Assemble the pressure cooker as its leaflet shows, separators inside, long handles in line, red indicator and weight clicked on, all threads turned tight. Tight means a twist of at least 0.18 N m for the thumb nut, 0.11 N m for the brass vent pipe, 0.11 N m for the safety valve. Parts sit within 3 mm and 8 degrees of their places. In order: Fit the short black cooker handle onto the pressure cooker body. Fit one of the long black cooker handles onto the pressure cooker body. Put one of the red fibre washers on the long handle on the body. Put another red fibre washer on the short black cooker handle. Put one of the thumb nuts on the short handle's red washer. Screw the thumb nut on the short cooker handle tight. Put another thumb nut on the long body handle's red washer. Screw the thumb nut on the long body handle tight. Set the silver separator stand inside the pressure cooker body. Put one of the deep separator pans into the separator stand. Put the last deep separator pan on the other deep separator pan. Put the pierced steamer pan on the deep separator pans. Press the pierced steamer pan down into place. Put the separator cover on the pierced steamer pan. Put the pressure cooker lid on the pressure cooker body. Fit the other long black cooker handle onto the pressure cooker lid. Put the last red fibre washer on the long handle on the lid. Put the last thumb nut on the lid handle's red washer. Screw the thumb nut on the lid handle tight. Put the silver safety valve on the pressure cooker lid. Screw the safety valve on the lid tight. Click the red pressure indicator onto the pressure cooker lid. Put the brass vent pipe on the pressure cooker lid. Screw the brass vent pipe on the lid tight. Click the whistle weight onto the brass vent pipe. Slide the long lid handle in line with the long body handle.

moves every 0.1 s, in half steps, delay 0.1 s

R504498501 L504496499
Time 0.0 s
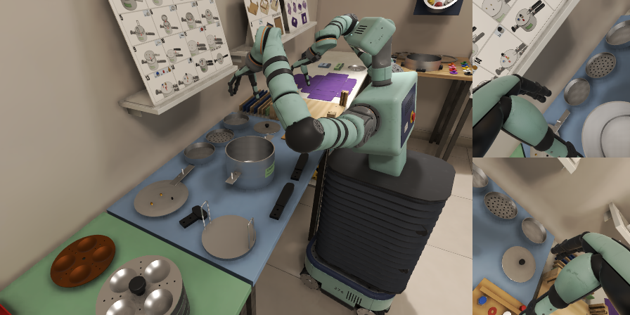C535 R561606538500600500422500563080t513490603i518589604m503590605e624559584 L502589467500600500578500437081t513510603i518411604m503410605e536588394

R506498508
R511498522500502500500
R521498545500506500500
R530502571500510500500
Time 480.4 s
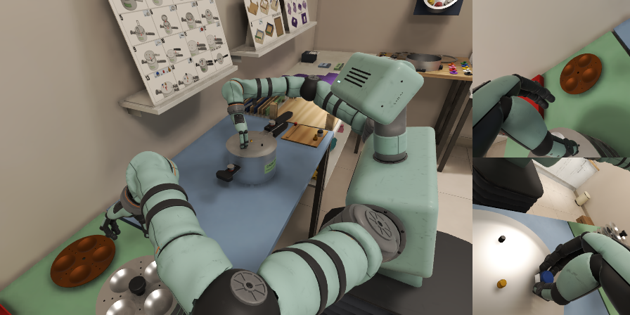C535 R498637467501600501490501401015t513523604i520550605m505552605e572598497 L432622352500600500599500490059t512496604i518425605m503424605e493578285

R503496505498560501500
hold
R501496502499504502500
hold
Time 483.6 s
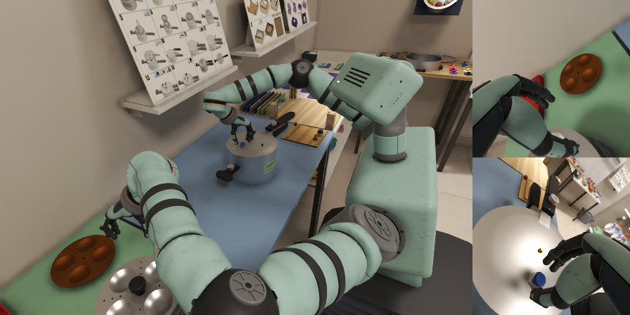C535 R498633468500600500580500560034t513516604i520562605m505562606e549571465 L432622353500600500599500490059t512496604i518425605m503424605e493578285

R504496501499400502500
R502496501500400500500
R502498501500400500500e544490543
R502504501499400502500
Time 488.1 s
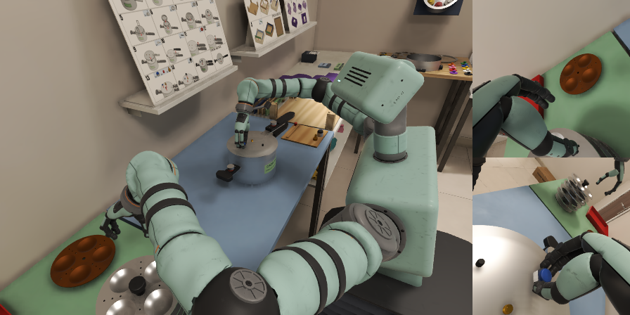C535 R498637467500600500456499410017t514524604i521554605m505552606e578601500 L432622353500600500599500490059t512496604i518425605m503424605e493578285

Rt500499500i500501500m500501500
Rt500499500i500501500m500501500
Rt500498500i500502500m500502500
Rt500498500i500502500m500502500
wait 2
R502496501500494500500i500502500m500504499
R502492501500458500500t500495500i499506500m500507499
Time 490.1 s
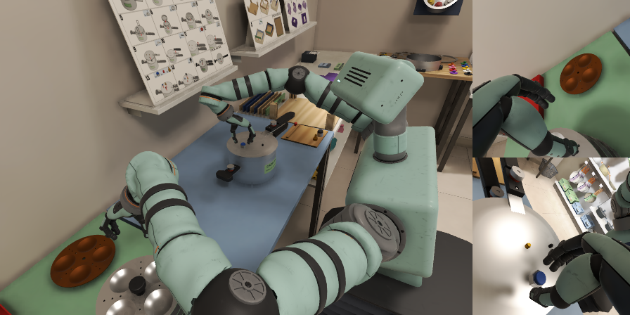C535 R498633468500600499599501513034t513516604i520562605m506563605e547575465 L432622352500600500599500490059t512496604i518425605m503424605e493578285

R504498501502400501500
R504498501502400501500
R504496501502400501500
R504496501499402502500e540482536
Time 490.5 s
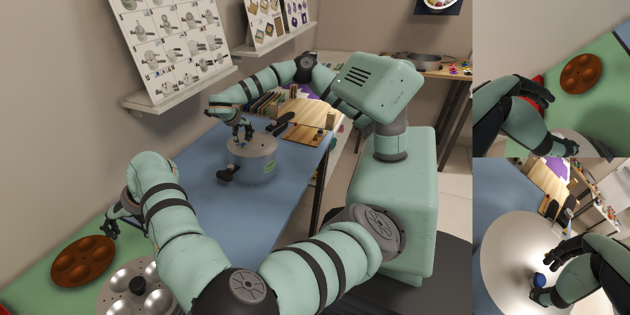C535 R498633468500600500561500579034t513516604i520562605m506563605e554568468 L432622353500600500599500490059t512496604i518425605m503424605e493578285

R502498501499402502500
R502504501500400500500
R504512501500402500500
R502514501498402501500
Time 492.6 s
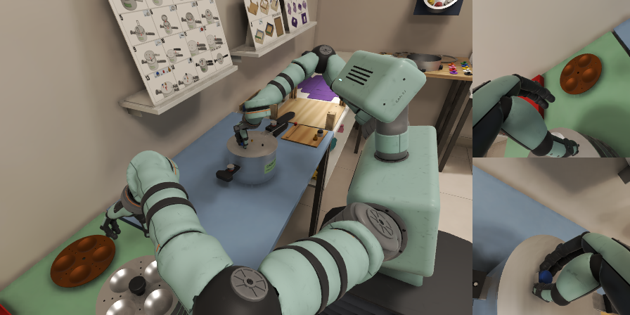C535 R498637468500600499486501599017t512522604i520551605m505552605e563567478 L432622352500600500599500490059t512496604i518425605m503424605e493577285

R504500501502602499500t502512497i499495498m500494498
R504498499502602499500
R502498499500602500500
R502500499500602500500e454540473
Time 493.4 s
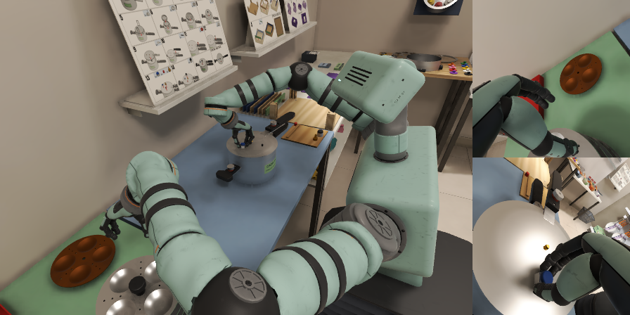C535 R498637468500600500597500524016t512523604i520551605m505553605e546579466 L432622353500600500599500490059t512496604i518425605m503424605e493577285

R504498499500602500500
R506498500500600500500
R506500502498600499500
R506498502498600499500e543554570
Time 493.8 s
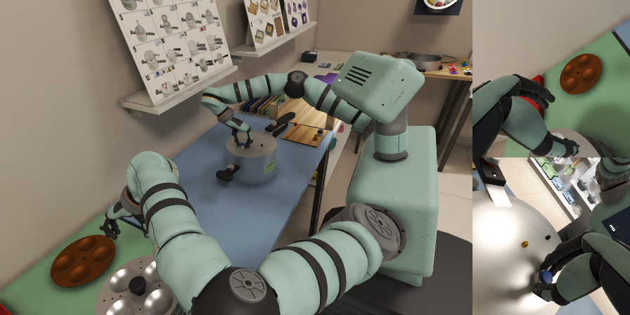C535 R498637467500600501586500449016t513523604i520551605m505553605e549587476 L432622353500600500599500490059t512496604i518425605m503424605e493577285

R506498502500600500500
R506500502499602502500
R506498502499602502500
R506498502499602502500
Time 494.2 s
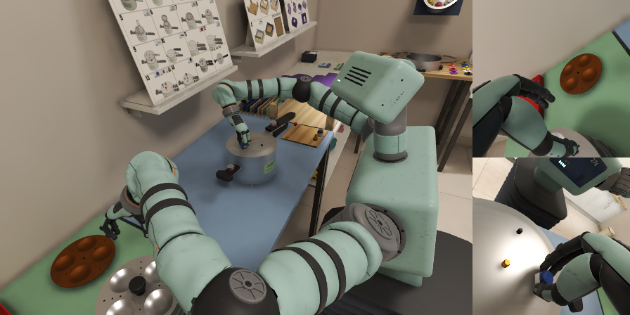C535 R498638467501600501516501401016t512523604i520551605m505553605e563598492 L432622352500600500599500490059t512496604i518425605m503424605e493577285

R504498501499602502500
R502496501498594501500
R504494499497558503500m500492497
R504494499499520504500
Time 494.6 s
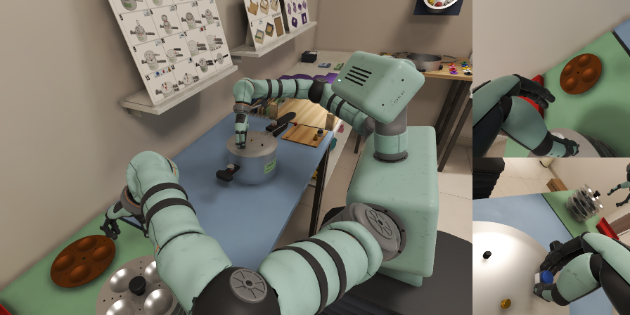C535 R498637467501600500456501410016t512523604i520551605m505553606e578602500 L432622353500600500599500490059t512496604i518425605m503424605e493577285

R502496501
hold
hold
hold
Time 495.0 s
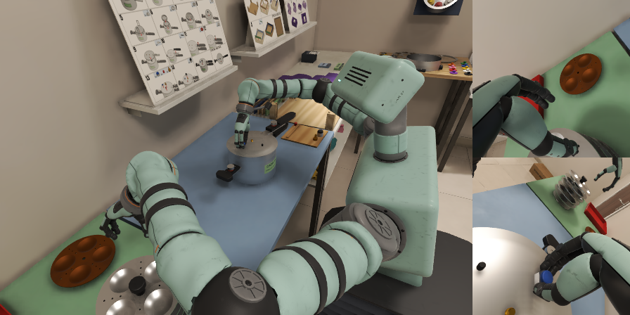C535 R498637467500600500453500412016t512523604i520551605m506553605e578602500 L432622353500600500599500490059t512496604i518425605m503424605e493577285

hold
Rt501508498i500496499m499494497
Rt500503499i500499499m500498499
Rt500499500i500501500m500501500
Rt500499500m500501500
Rt500498500i500502500m500502500
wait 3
R502496499500494500500t500499500i500502500m500502500
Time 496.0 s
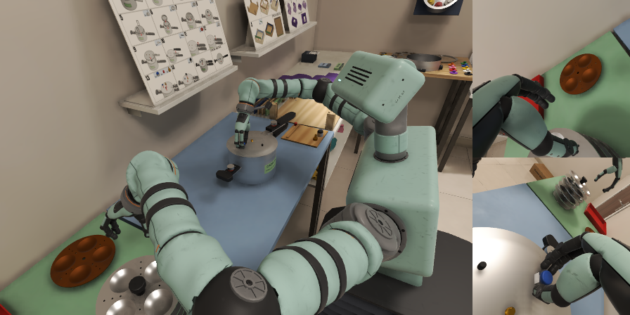C535 R498637467500600500453500412021t512521604i520554605m506556606e578602500 L432622353500600500599500490059t512496604i518425605m503424605e493577285

R502490501500458500500t500495500i500508500m500507499
R503484503500420500500
R502482501500402500500m500505500
R501482498500400500500t501498500
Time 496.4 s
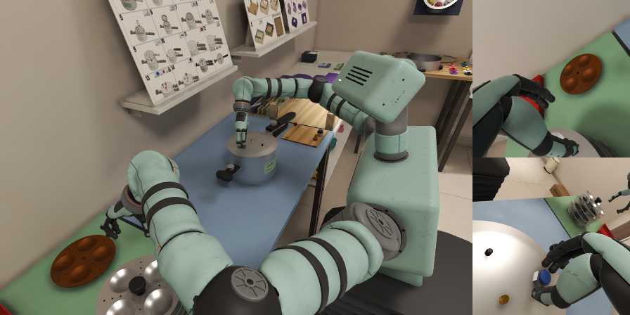C535 R498635468500600500492500400031t512517604i520560605m506562605e567598494 L432622353500600500599500490059t512496604i518425605m503424605e493577285

R501486498500400500500
R502492499502398501500i500501500m499500500
R502494499502400501500
R502494499502400501500
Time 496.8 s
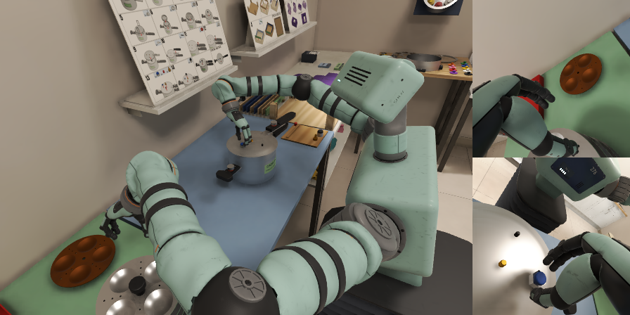C535 R498634468500600499564500423034t513516604i520562605m506563605e551588479 L432622353500600500599500490059t512496604i518425605m503424605e493577285

R502496499502400501500
R504498499502400501500
R506498500502398501500
R506496502502400501500
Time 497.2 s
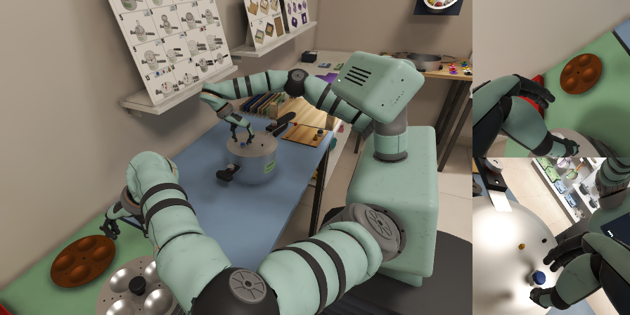C535 R497633468500600499599500489034t513516604i520562605m505563605e546578466 L432622352500600500599500490059t512496604i518425605m503424605e493577285

R506496502502400501500
R504498501502400501500
R504498501502400501500
R504496501500400500500e532478526
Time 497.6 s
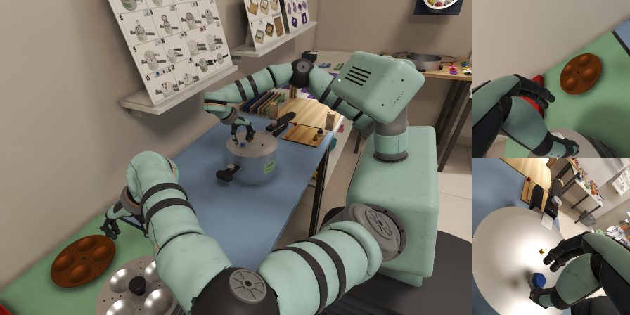C535 R498633468500600500572500569034t513516604i520562605m505563605e551570466 L432622353500600500599500490059t512496604i518425605m503424605e493577285

R502496501500402500500
R502498501499402502500
R502504499499402502500
R504510501499402502500
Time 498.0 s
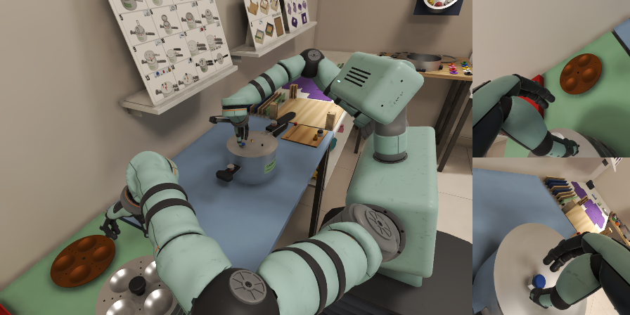C535 R497634468500600500504500600034t513516604i520562605m505563605e561566475 L432622353500600500599500490059t512496604i518425605m503424605e493578285

R504514501498402499500
R504514501498410499500t500502500i500498500m500497500
R502508501499444502500t500504500i500496500m500495500
hold
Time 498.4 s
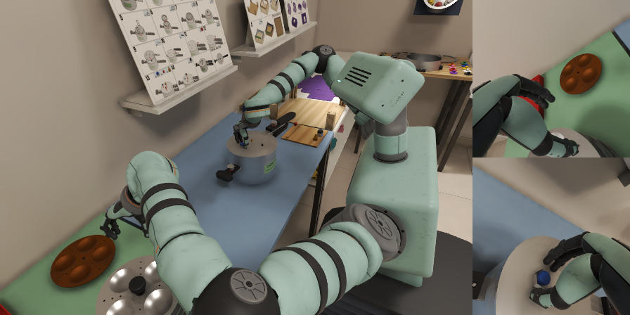C535 R497637468500600501444499583031t513517604i520561605m505560605e572569485 L432622353500600500599500490059t512496604i518425605m503424605e493578285

Rt500504500i500496500m500495500
Rt500503500i500497500m500495500
Rt500503500i500497500m500495500
Rt500503500i500497500m500495500
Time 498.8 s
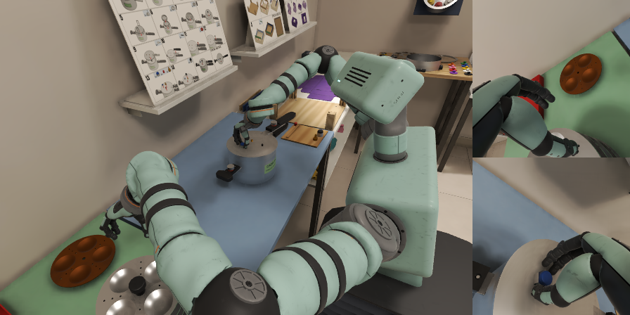C535 R497637468500600501444499583023t513520604i520557605m505555605e572569485 L432622352500600500599500490059t512496604i518425605m503424605e493578285

Rt500499500i500497500m500495500
Ri500497500m500495500
Ri500497500m500500499
Ri500496500m500501499
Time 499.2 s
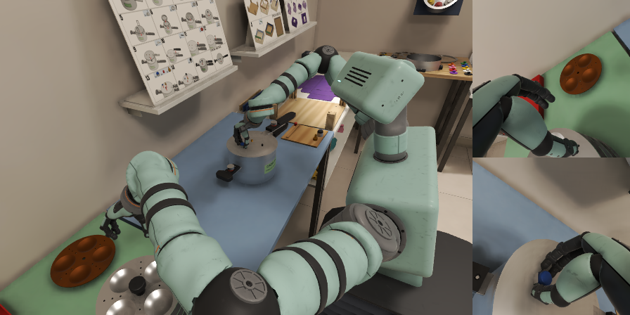C535 R497637468500600500444500583020t513519604i520553605m505551606e572569485 L432622353500600500599500490059t512496604i518425605m503424605e493578285

hold
Ri500496500
Rt500501500i500501500
Rt500505499i499499499m500498499
Rt500506499
R504498501500506500500
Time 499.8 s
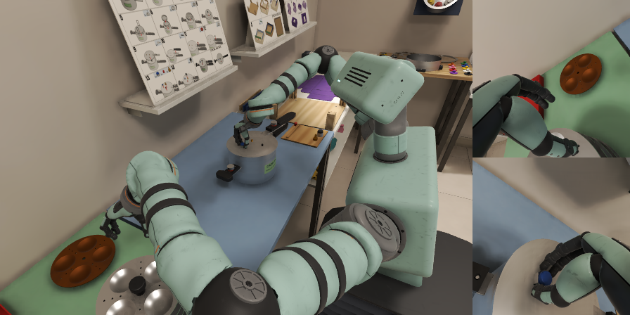C535 R497637468500600500444500583019t513521604i520551605m505552605e572569485 L432622353500600500599500490059t512496604i518425605m503424605e493578285

R504498501498542499500t500506499i500497499m500497499
R504500501498582499500t500507499
R502500501500598500500i500496499
R502498501502602499500t501509498m500496499
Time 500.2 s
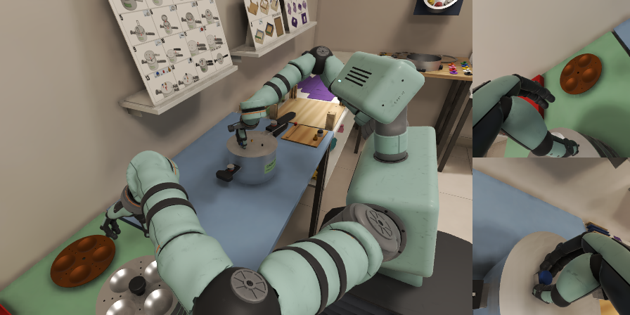C535 R497637468500600499492501600017t512521604i520551604m505552604e562568477 L432622352500600500599500490059t512496604i518425605m503424605e493578285

R504498501502602499500t502510498
R504498499500600500500t503511497i499497499m500495498
R502498499500600500500i499496499m500494498
R502498501500602500500t502511498i499495499m500493498e457540476
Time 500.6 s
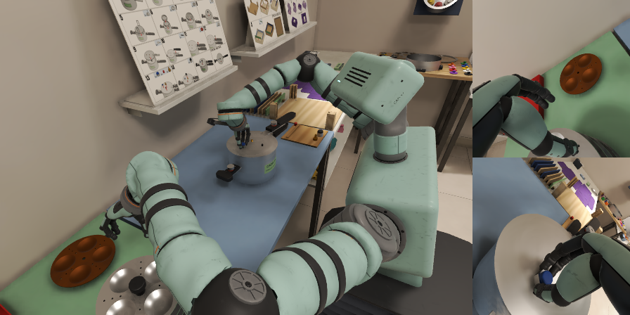C535 R498637468500600500565500576016t512523604i520551604m505552605e551571468 L432622353500600500599500490059t512496604i518425605m503424605e493578285

R502498501500602500500
R504500501500600500500
R504498499500600500500
R504498499500600500500
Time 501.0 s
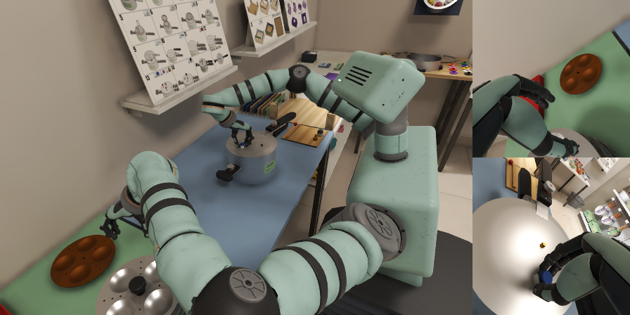C535 R498637468500600500600500498016t512523604i521550605m506552605e546580467 L432622353500600500599500490059t512496604i518425605m503424605e493577285

R504500501500600500500
R504500501500600500500
R504498501500600500500
R505500504498600499500t503511497m499492496
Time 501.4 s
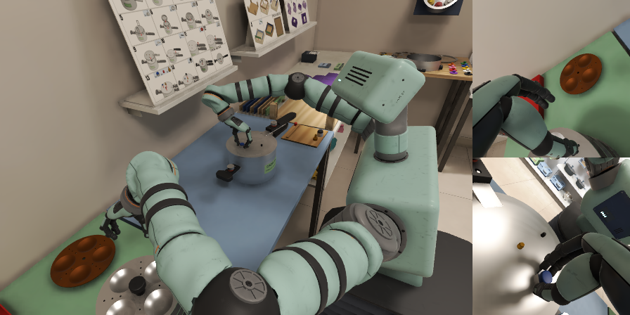C535 R498637468500600501577500436016t512523604i521550605m506552605e550589477 L432622352500600500599500490059t512496604i518425605m503424605e493577285

R505498504498600501500e558558576
R506496502499594502500
R505494504499560502500
R504494501
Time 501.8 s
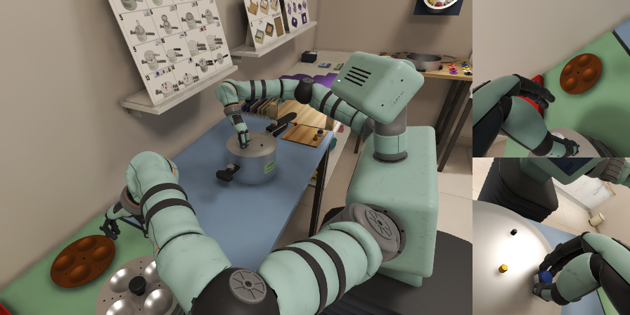C535 R498637468501600500524500403016t513523604i520550605m505552605e561598490 L432622353500600500599500490059t512496604i518425605m503424605e493577285

hold
hold
Rt502514496i498493498m499491496
R504496501499504502500t503523491i497489496m499487494
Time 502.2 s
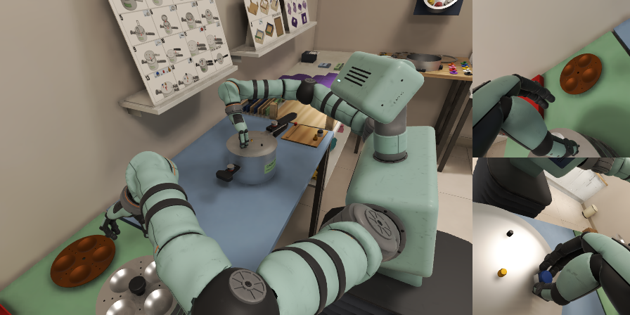C535 R498637468500600500522500402015t513523604i520550605m505552605e562598491 L432622353500600500599500490059t512496604i518425605m503424605e493577285

R504498501500528500500t504529487i497486494m499484492
R504500499500558500500i498485494
R504500501500584500500t503529488i498484494m500483492
R504498501500600500500
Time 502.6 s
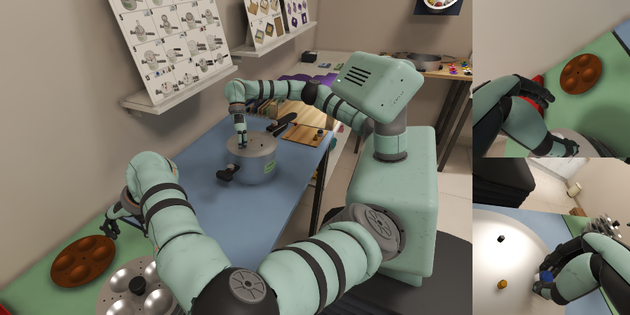C535 R498638468501600500473501404013t513524604i521549605m503551605e571602497 L432622353500600500599500490059t512496604i518425605m503424605e493577285

R504498499500608500500
R502498499499602502500
R502498499499562502500
R502498501499522502500t511528487i496487494m502482490
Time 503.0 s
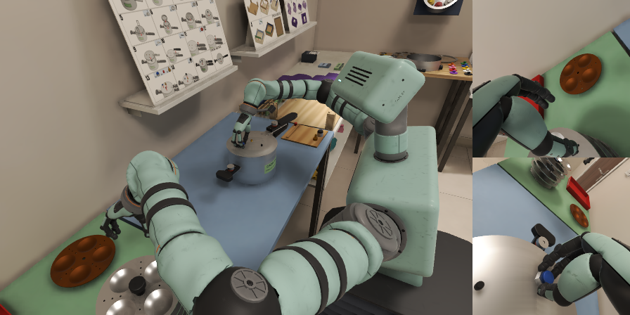C535 R498638467500600500425500434011t506525603i521547605m502552605e583603502 L432621353500600500599500490059t512496604i518425605m503424605e493577285

hold
hold
hold
R504496499t513528488
Rt510521493i496490496m500485493
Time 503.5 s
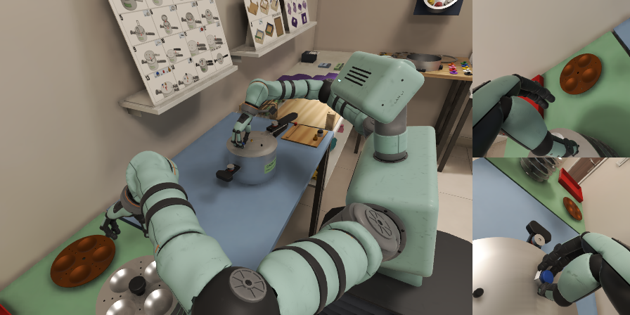C535 R498638468500600500424500435012t508525603i522548605m505552606e584603502 L432622353500600500599500490059t512496604i518425605m503424605e493577285

R502496499t503508498i498496499m500495498
Rt499500500i500501500m500501500
Rt500499500i500501500
Rt501498500i500502500m500501500
Rt501498500i500502500m500502500
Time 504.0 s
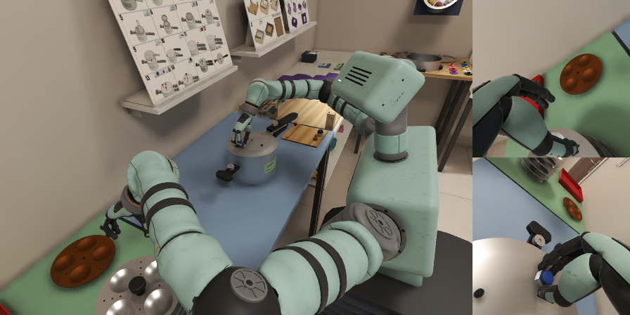C535 R498637468500600500424500435017t507522604i522550605m505555606e584603502 L432622353500600500599500490059t512496604i518425605m503424605e493577285

Rt502495500i500507500m500505500
Rt504495500i500510499m500506499
Rt504498500i499510499m500503499
Rt504500500i498504500m501501499
R502494499t502498501i498504501m501503500
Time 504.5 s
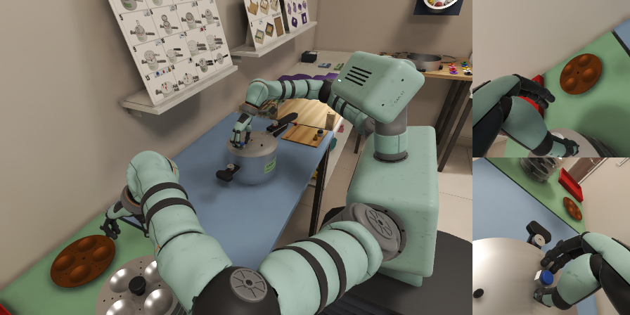C535 R498637468500600500424500435028t510518604i522560604m505559605e584603502 L432622353500600500599500490059t512496604i518425605m503424605e493577285

R502490499t502497501
R502482501
R502472501
R504464499
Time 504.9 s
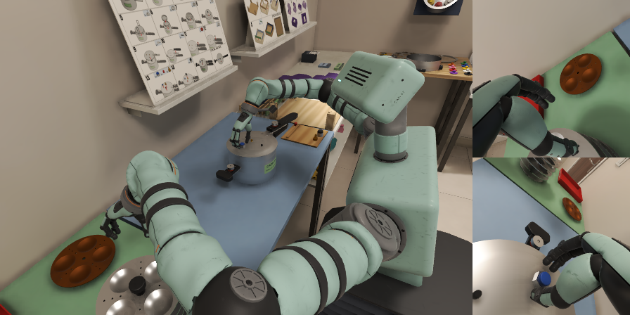C535 R497635468500600500424500435033t512516605i520562605m506562605e584602502 L432622353500600500599500490059t512496604i518425605m503424605e493577285

R504458499
R502460499
R502474501
hold
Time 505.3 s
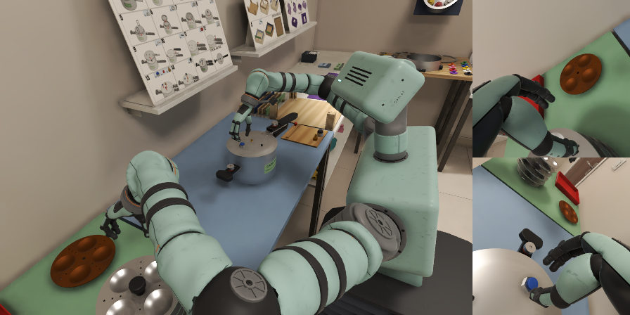C535 R498627468500600500424500435034t513516605i520562605m506562605e583598501 L432622353500600500599500490059t512496604i518425605m503424605e493577285

hold
R502498499
R502500499500496500500
R502506499500474500500
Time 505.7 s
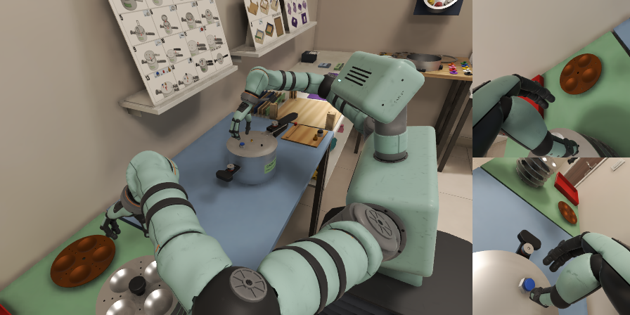C535 R498627468500600500424500434034t513516605i520562605m506562605e583599501 L432622353500600500599500490059t512496604i518425605m503424605e493577285

R502514501500452500500
R499520502500442500500
R500522500500440500500
R502520501499440502500
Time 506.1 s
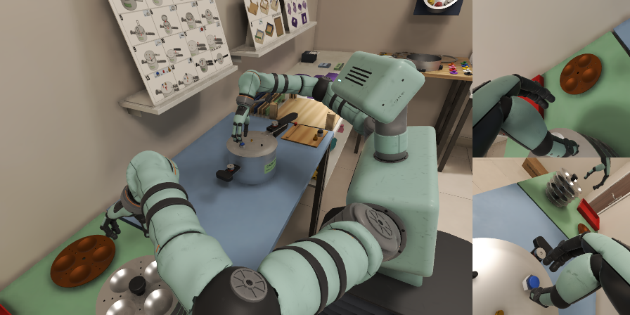C535 R497632468500600500457500410034t513516605i520562605m506562605e576601499 L432622353500600500599500490059t512496604i518425605m503424605e493577285

R502518501499444502500
R502514499500464500500
R502510499
R502510501
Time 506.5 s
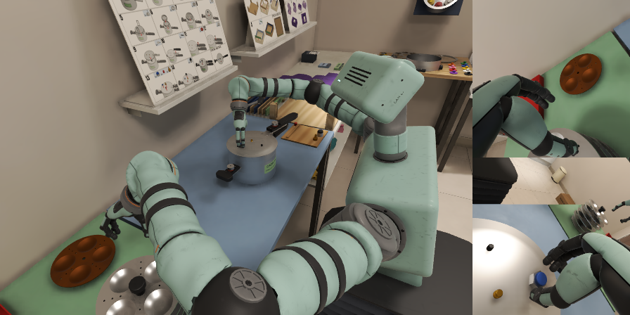C535 R497636468500600499483499401034t513516605i520562605m506562605e570601496 L432622353500600500599500490059t512496604i518425605m503424605e493577285

R504510501t500504500i500497500m500497500
R504506499t500506500i500495500m500495500
R502500499t500506500i500494500
Rt500505500i500494500m500495500
